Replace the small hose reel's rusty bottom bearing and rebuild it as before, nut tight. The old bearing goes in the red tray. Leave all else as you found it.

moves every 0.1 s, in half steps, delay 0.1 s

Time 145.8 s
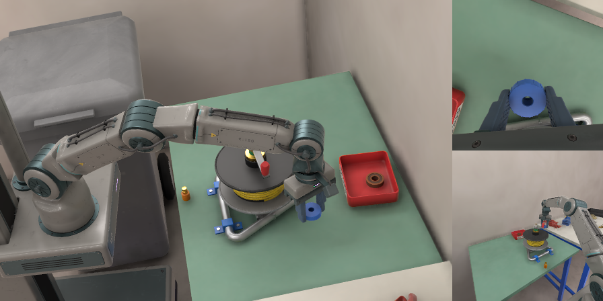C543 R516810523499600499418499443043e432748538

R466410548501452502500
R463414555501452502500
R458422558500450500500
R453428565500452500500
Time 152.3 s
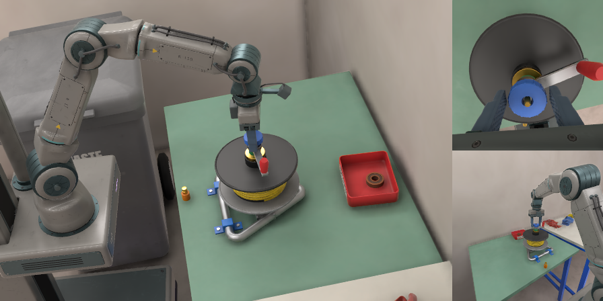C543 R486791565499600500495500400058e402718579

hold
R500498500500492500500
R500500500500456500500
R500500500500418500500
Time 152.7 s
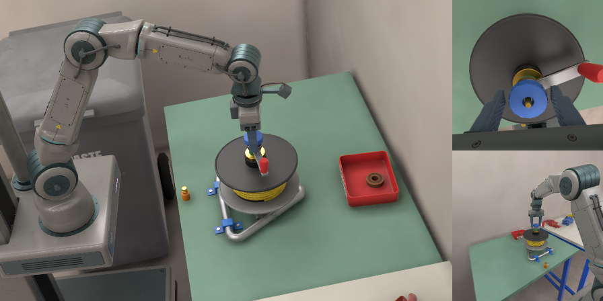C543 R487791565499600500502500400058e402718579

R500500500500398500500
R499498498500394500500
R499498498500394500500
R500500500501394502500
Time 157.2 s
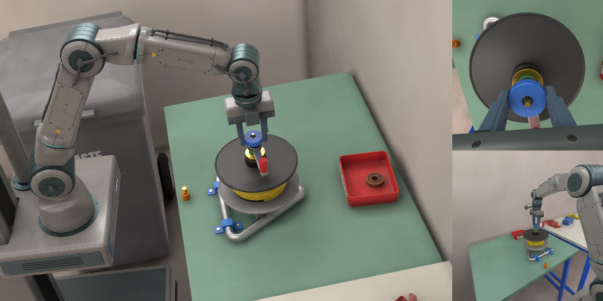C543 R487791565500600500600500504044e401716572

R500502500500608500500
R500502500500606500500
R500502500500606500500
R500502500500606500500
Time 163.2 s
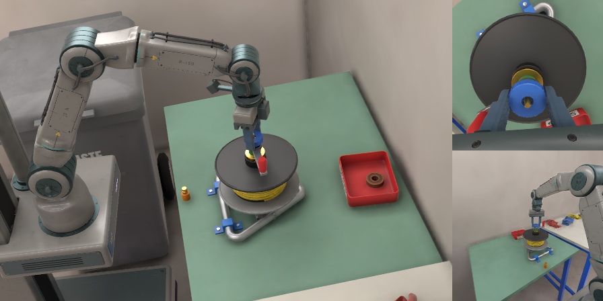C543 R486791565499600500531500595043e401716567

R500500500500608500500
R500500500500608500500
R500500500500606500500
R500500500500606500500
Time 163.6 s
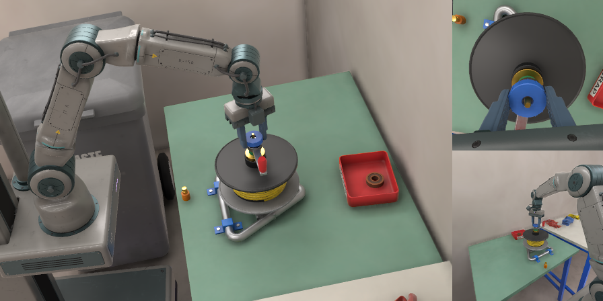C543 R486791565499600500589501545043e401716570

R500500500500606500500
R500500500500606500500
R500500500500606500500
R500500500500606500500
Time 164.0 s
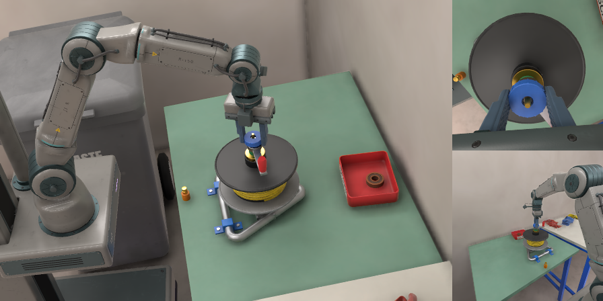C543 R487791565500600500591500459043e401717574

R500500500500606500500
R500500500500606500500
R498500501500606500500
R498500501500604500500
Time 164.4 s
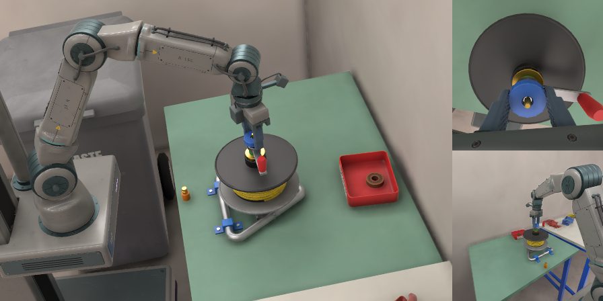C543 R487791565500600500536500407043e401717577

R498500501500570500500
R498500501500530500500
hold
hold
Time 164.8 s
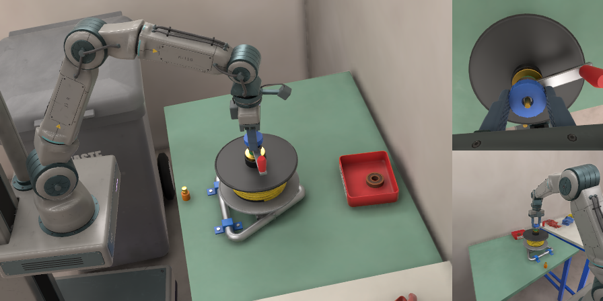C543 R487791565500600500494500400043e402718580

R498500501501498502514
hold
R500500500
hold
R502500499499496498500
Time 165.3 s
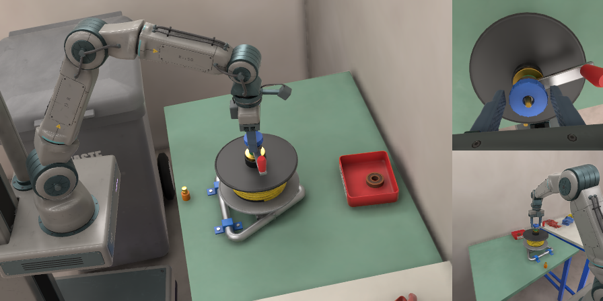C543 R486791565499600501495500400057e402718580

R502500499499464498500
R500500500500424500500
R500500500500400500500
R500500500500394500500
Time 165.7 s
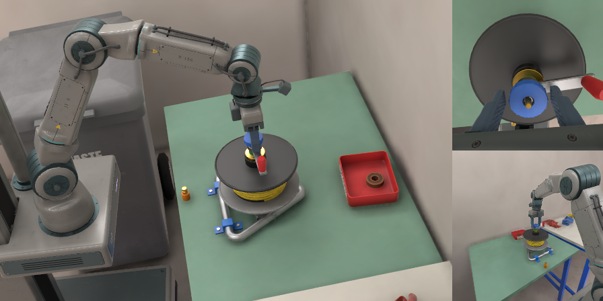C543 R487791565499600500522500402057e402717578

R498498501500394500500
R499498498500394500500
R500500500500394500500
R500500500500396500500
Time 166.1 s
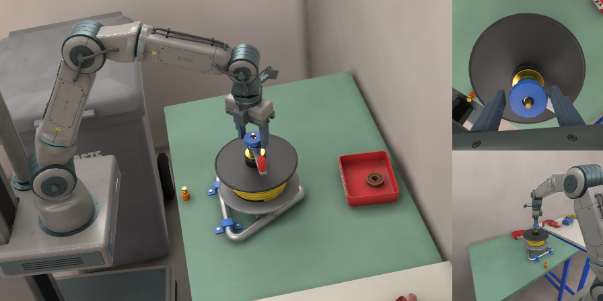C543 R486791565500600500585500447057e401717575

R500500500501396502500
R499500498501394502500
R500500500500394500500
R500500500502394499500
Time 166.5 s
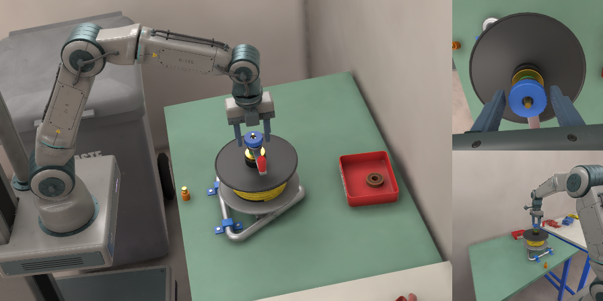C543 R486791565499600500598501522057e401717571

R500500500500394500500
R500500500500394500500
R500498500500394500500
R499498498500394500500
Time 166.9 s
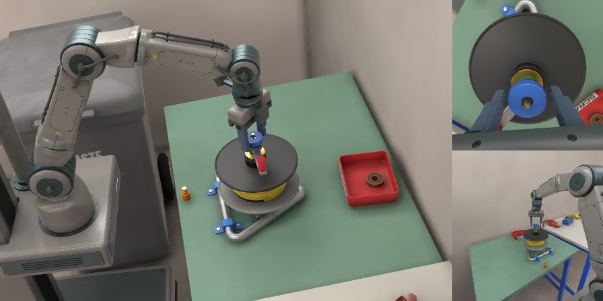C543 R486791565499600500554501584057e401716568

R500500500500394500500
R500500500500394500500
R500500500500394500500
R500500500500394500500
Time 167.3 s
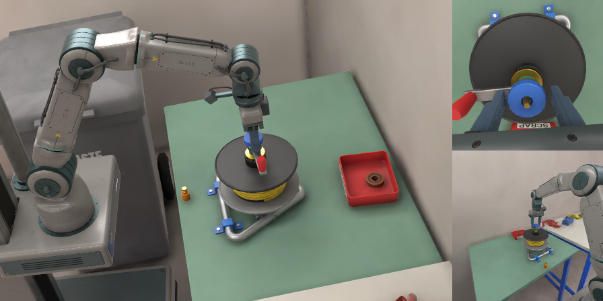C543 R486791565499600500478500598057e401716565

R500500500500394500500
R500500500500398500500
R500500500500430500500
R500500500
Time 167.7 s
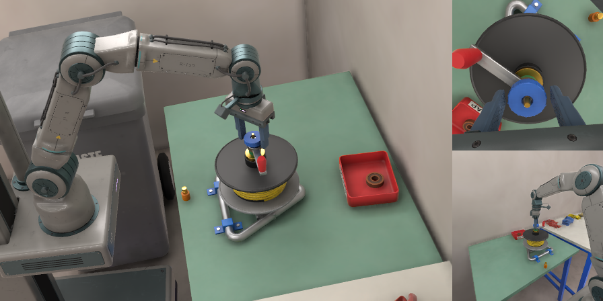C543 R486791565499600499416500554057e401716562

R499500498500494500500
hold
R500500500
R501500502500502500460
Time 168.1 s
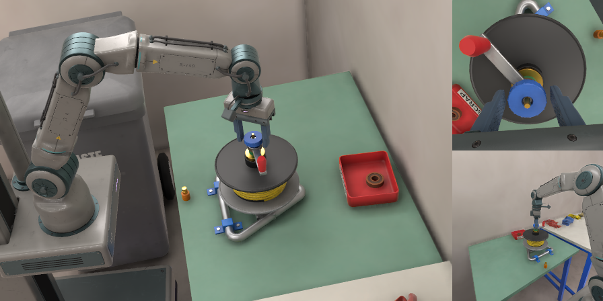C543 R486791565499600499410500543057e401716562

R500500500500502500460
R500500500500500500460
R500500500500500500490
R500500500500502500490
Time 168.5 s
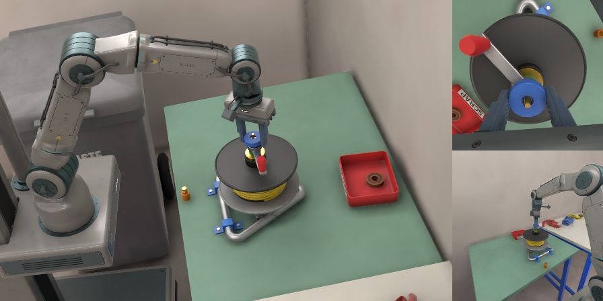C543 R487791565499600500410500543044e401716562

R500500500500536500490
R500500500500580500500
R500500500500606500500
R500500500500610500500
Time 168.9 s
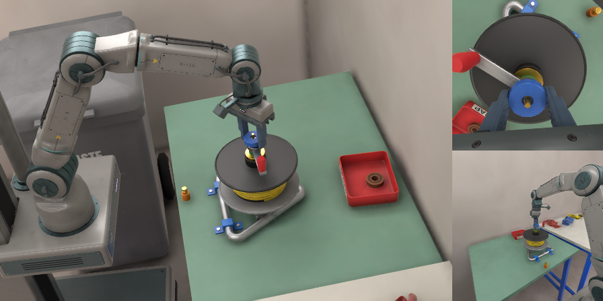C543 R487791565499600500426500567044e401716563

R498500501500612500500
R498500501500612500500
R498500501500610500500
R498500501500610500500
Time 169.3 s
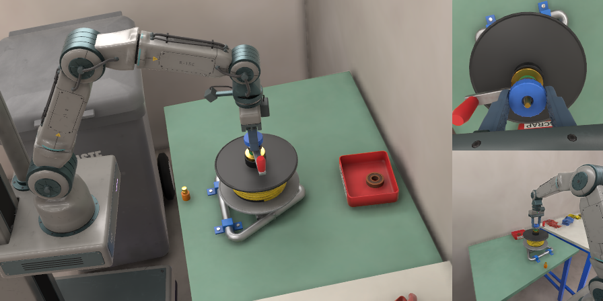C543 R487791565500600500509500600044e401716566

R498500501500612500500
R498500501500612500500
R498500501500612500500
R498500501500612500500
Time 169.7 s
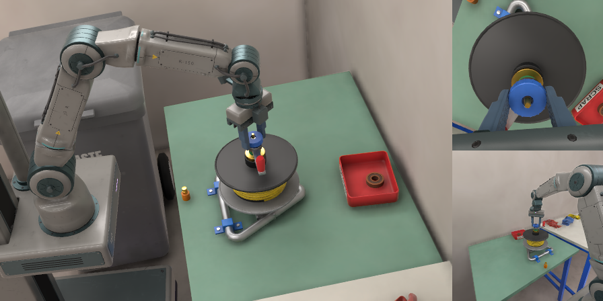C543 R487791565500600500579500561044e401716569

R498500501500610500500
R499500503500610500500
R499500503500612500500
R499500503500612500500
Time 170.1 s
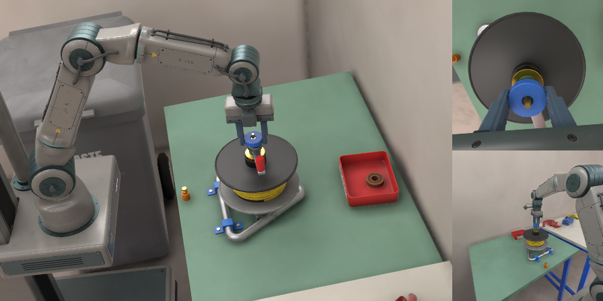C543 R487792565500600500600500494044e401717573

R499502503501610502500
R501502502500610500500
R501502502500594500500
R501502502501570502500
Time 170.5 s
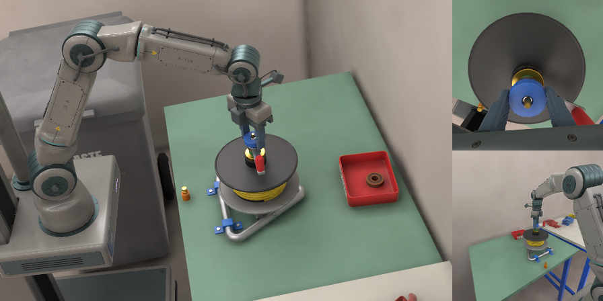C543 R486792565500600500557500418044e401717576

R501502502500546500500
R501500502500528500500
R501500502501518502500
R501500502500516500500
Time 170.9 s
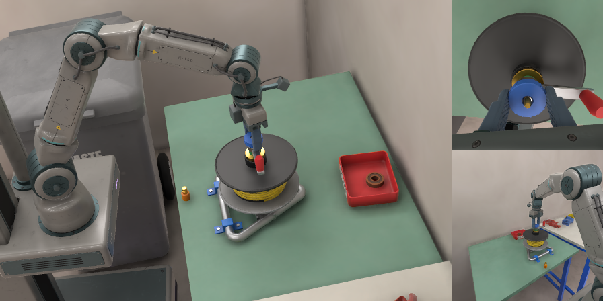C543 R486792565499600500532500405044e402717578

R500500500500498500500
hold
hold
hold
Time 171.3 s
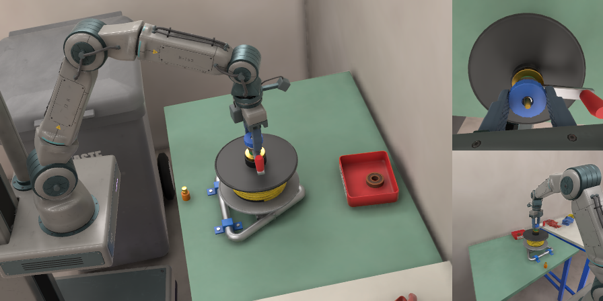C543 R487792565499600500532500405044e402717578

hold
R500500500500498500518
hold
hold
hold
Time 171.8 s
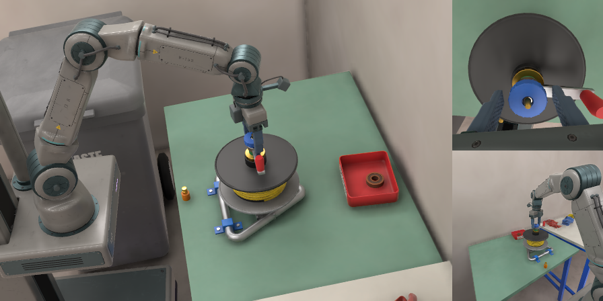C543 R487792565499600500532500405062e402717578

R500488500
R500470500
R491456501500496500476
R476456503500490500500
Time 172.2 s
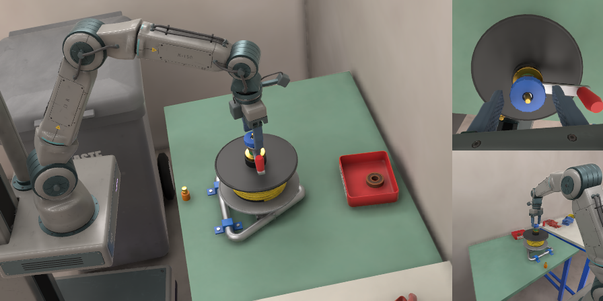C543 R486788565499600500533500406062e401717578

R456470508500482500500
R430494511500472500500
R413518515500462500500
R410538514500456500500
